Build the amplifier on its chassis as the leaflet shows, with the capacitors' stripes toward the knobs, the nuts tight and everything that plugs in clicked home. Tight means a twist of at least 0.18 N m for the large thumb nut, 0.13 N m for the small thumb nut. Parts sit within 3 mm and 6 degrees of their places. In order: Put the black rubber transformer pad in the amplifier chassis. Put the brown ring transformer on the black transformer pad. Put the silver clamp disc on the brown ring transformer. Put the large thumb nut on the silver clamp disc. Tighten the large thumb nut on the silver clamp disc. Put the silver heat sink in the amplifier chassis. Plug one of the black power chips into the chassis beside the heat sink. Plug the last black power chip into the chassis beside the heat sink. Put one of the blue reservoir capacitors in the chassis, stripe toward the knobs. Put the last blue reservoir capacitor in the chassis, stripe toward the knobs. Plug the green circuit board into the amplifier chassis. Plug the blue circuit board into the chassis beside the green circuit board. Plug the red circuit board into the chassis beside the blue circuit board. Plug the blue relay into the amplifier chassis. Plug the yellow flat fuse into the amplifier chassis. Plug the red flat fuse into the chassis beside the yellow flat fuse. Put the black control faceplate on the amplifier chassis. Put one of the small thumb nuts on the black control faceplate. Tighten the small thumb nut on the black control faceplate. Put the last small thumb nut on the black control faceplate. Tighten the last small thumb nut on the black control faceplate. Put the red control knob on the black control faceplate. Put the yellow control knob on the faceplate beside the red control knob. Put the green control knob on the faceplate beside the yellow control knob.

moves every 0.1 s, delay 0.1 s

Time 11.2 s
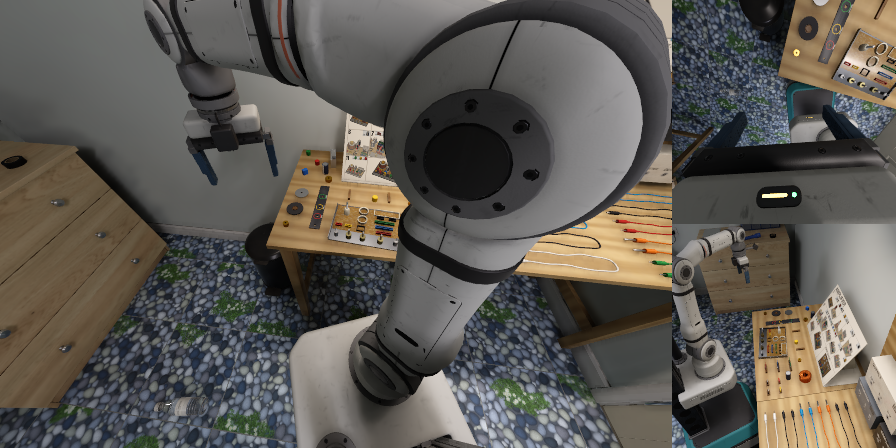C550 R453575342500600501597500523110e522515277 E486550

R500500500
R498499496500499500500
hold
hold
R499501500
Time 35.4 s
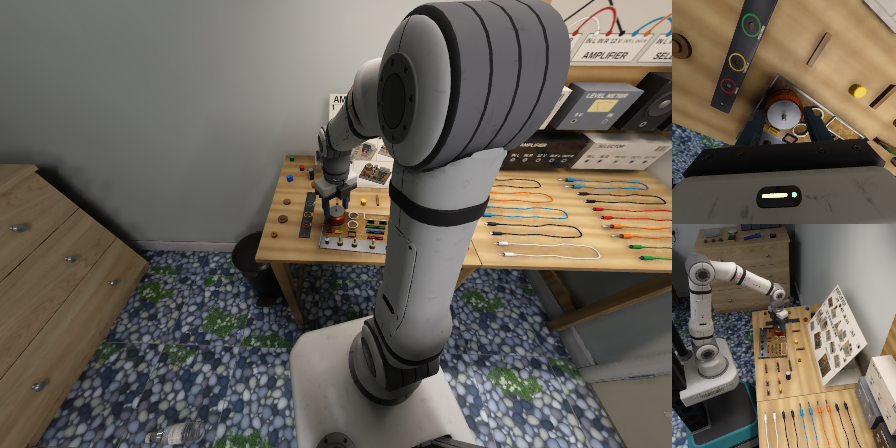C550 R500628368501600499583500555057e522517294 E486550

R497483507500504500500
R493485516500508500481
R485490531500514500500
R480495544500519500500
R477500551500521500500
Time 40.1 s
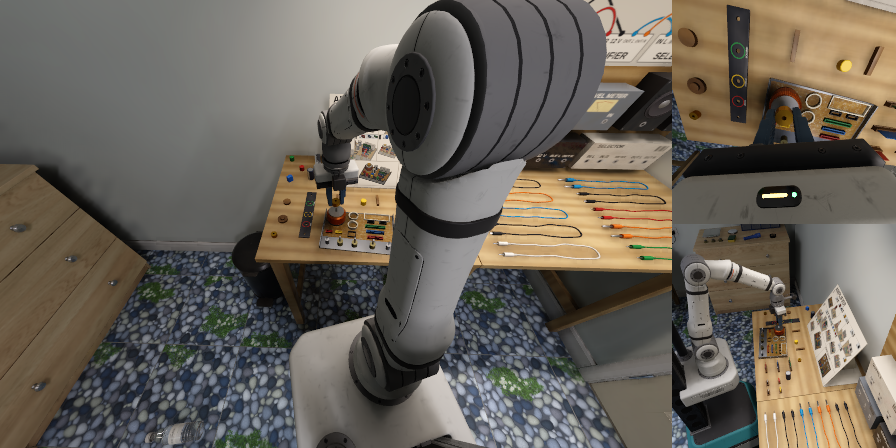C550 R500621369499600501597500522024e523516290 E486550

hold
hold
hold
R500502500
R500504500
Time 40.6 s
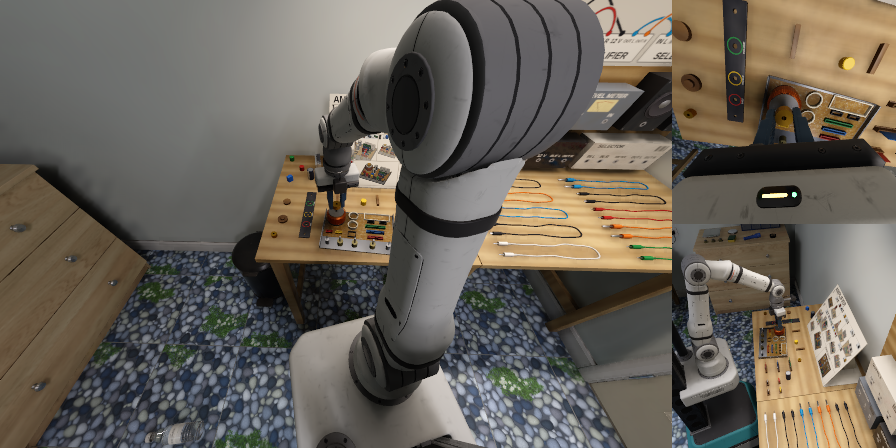C550 R500622368500600500597500523024e523517290 E486550

R500507500
R500508500
R500507500
R500504500
hold
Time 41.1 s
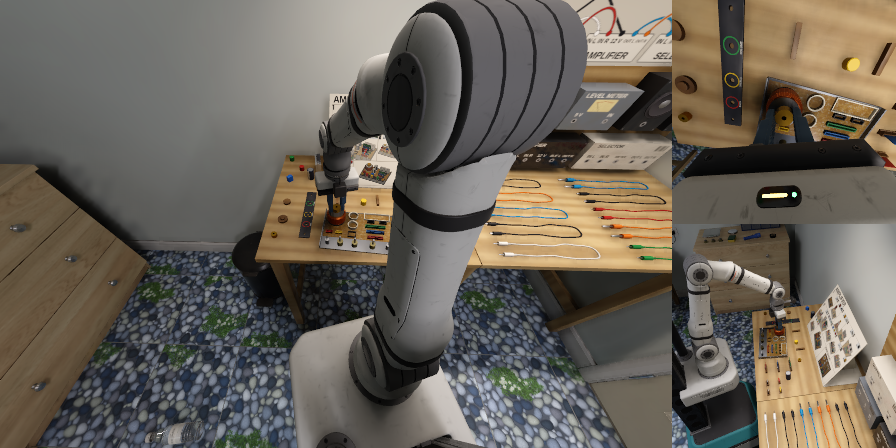C550 R500626368500600500597500523024e522517292 E486550

hold
R500500500500511499500
R500500500500524499500
R500500500500539500500
R500500500500549500500
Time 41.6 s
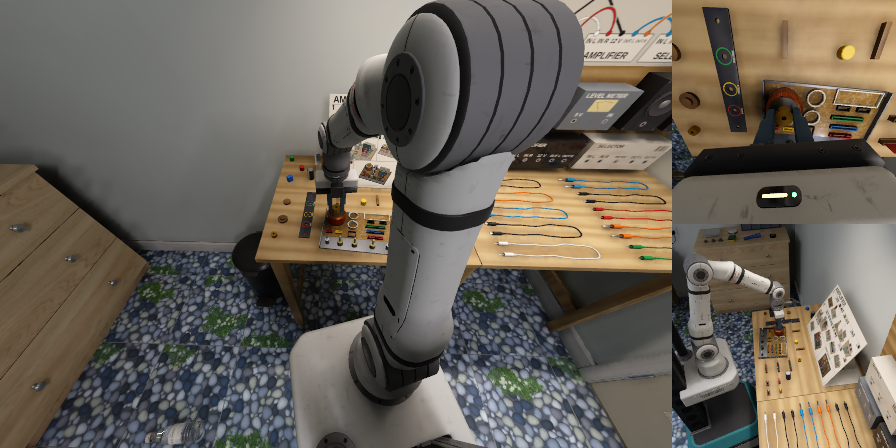C550 R500626368500600500600500500024e522517292 E486550

R500500500500554500500
R500500500501556500500
R499500500500556500500
R499500500500556500500
R499500500500556500500
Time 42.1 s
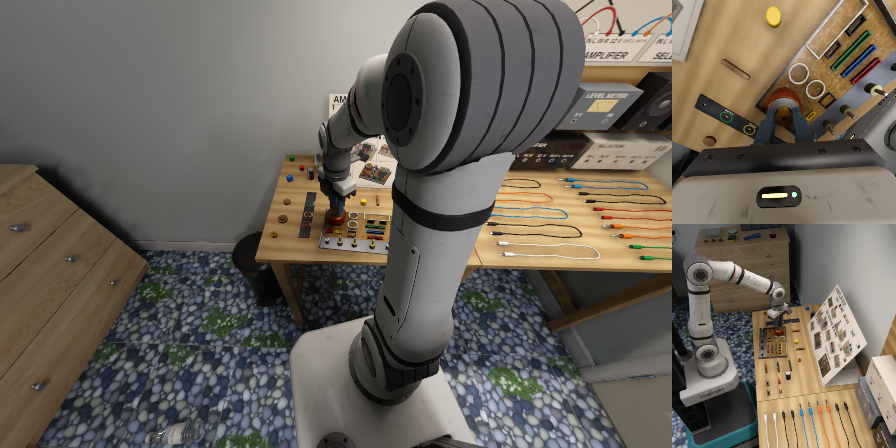C550 R500626368500600500554500416023e522517292 E486550

R499500500500556500500
R499500500500556500500
R499500500500555500500
R499500501500555500500
R499500501500554500500
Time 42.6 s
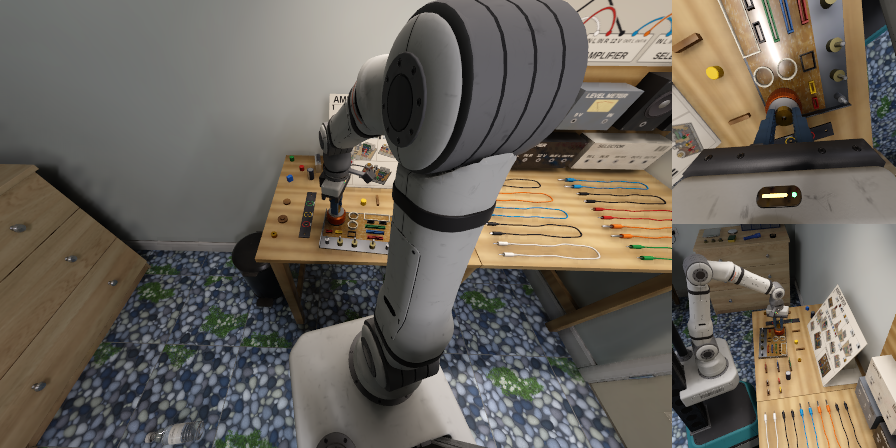C550 R501626368500600500458500409023e522517292 E486550

R499500501500545500500
R499500501500533500500
R499500501500518500500
hold
hold
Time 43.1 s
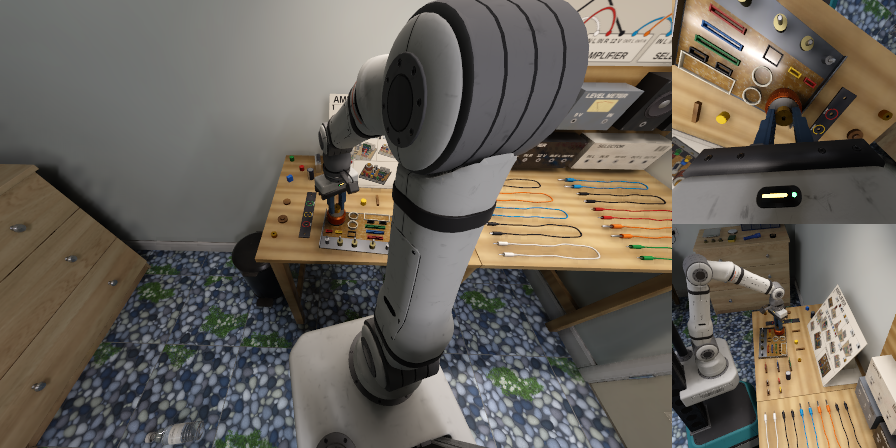C550 R500626368500600501413500450023e522517292 E486550

hold
R500500500500500500500
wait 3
R500500501500488500514
R499500501500475500507
R499500501500461500500
R499500501500450500500
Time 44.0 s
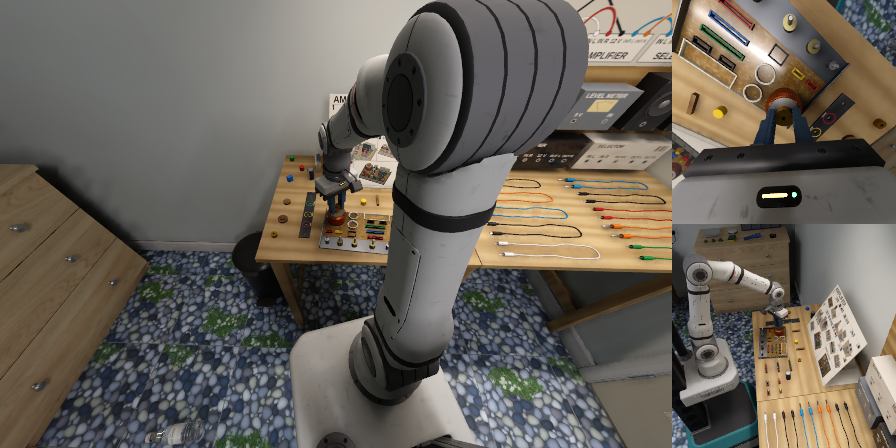C550 R500626368500600501427501431028e522517292 E486550

R500500500500445500500
R501500500500444500500
R500500500500444500500
R500500500500445500500
R500499500500445500500
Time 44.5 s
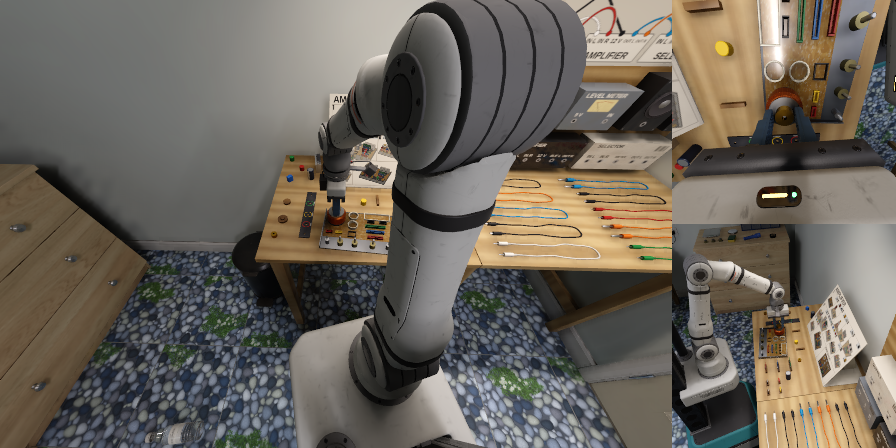C550 R500626368500600501509501400030e522517292 E486550

R500499500500444500500
R500500500500444500500
R500500500500444500500
R500500500500445500500
R500500500500445500500
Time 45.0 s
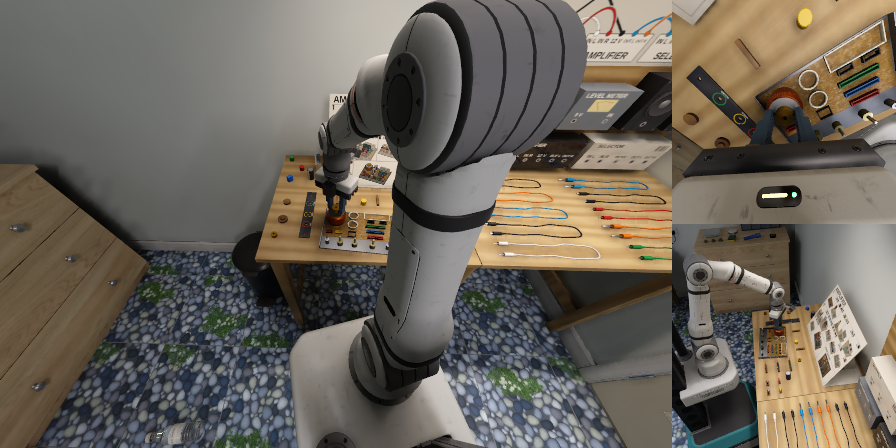C550 R500626368500600501589501455030e522517292 E486550

R500500499500444500500
R500500500500444500500
R500500500500444500500
R500500500500445499500
R501500500500445499500
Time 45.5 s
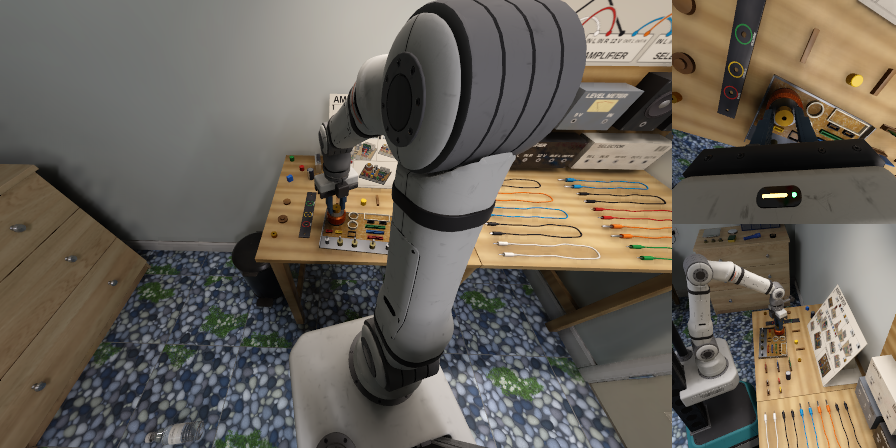C550 R500626368500600501586500552030e522517292 E486550

R500499500500444500500
R500500500500444500500
R500500500500444500500
R500500500500445500500
R500499500500445500500
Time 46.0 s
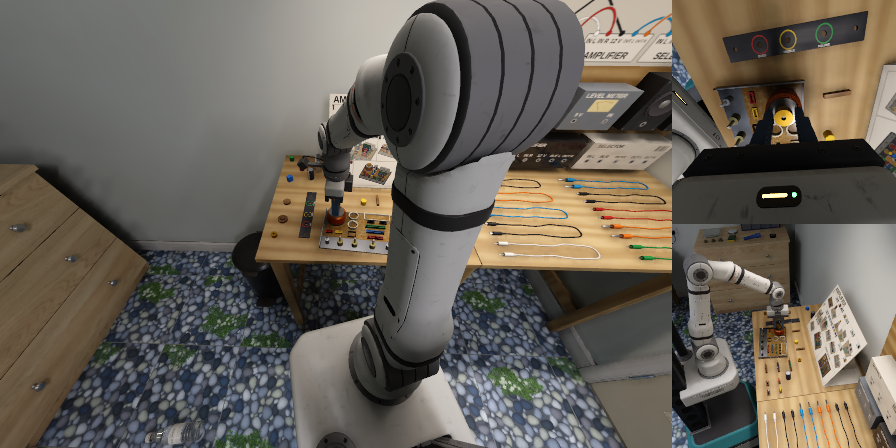C550 R500626368500600501501499600030e522517292 E486550

R500499499500444500500
R500500499500446500488
R500500500500456500500
R500500500500470500500
R500500501500494500500
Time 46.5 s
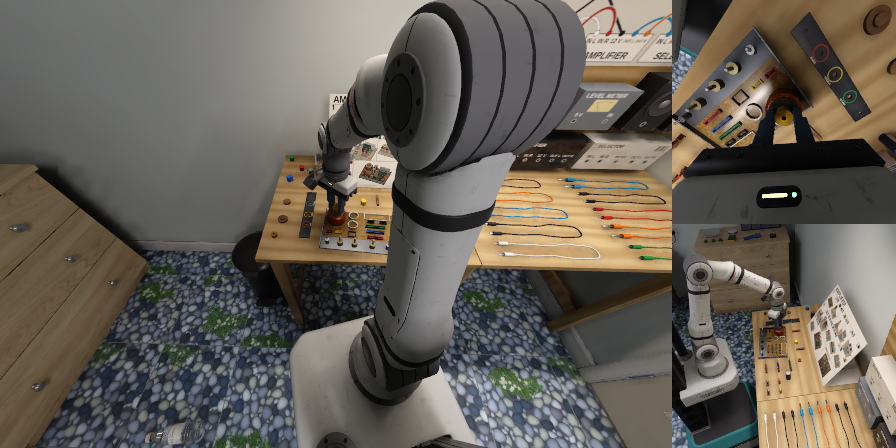C550 R500626368500600500416500555025e522517292 E486550

R500500501500517500500
R500500501500537500500
R500500501500550500500
R500500501500555500500
R500500501500556500500
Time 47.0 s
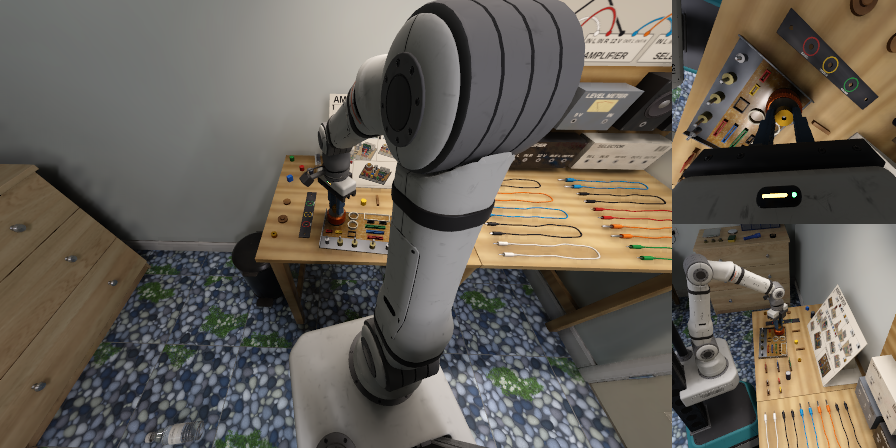C550 R500626368500600500453500588025e522517292 E486550

R500500500500557500500
R500500500500557500500
R500500500500556500500
R500500500500556500500
R500500500500556500500
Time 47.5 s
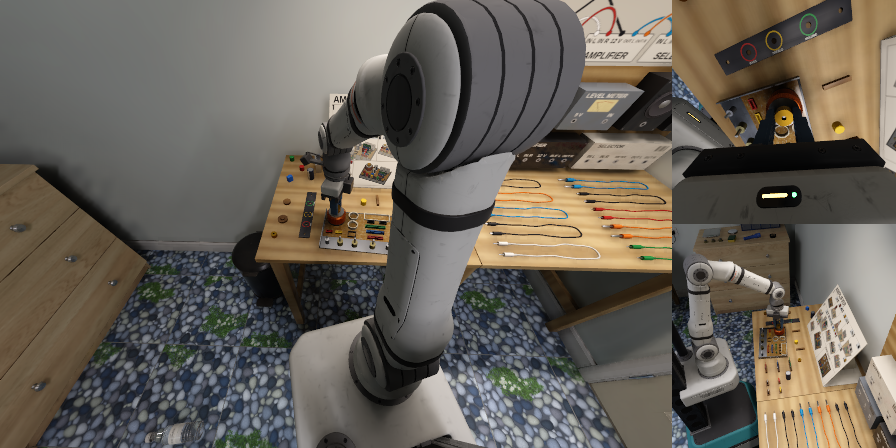C550 R500626368500600500542500591025e522517292 E486550

R500500500500556500500
R500500500500556500500
R500499500500555500500
R500499500500555500500
R500499500500556500500
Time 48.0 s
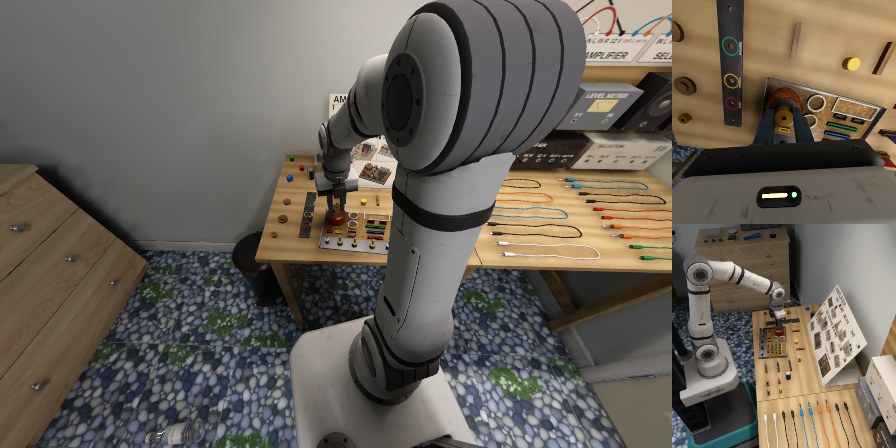C550 R500626368500600501599500512025e522517292 E486550

R500499500500556500500
R500499500500555500500
R500499500500555500500
R500499500500556500500
R499499500500556500500
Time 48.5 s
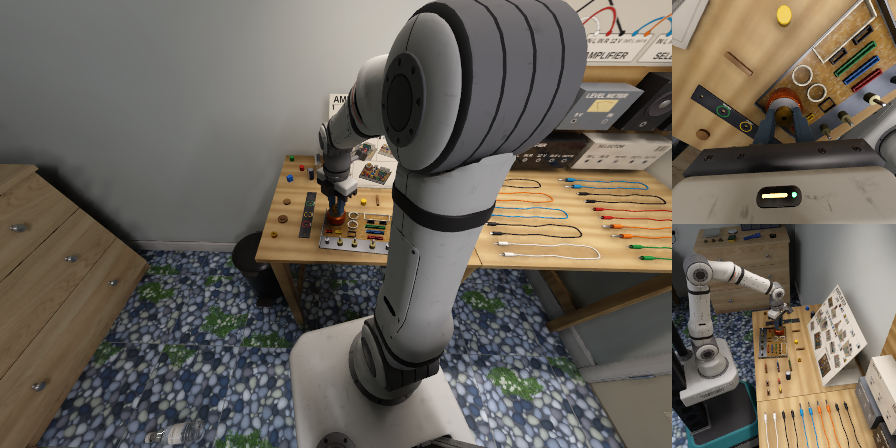C550 R501626368500600501563501423025e522517292 E486550

R499499500500556500500
R499499500500556500500
R499499500500555500500
R500499500500555500500
R500499500500554500500
